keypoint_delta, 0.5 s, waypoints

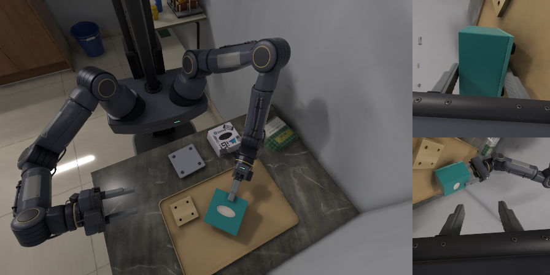R -185 601 139, 91 24 34, -8 -69 72, 55. L 124 742 190, -37 31 -88, 12 95 29, 71. Base. Camera 818, 4 86 51, 100 -5 0

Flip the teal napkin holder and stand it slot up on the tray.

R500500500 L500505500505537512496463489 B500500500
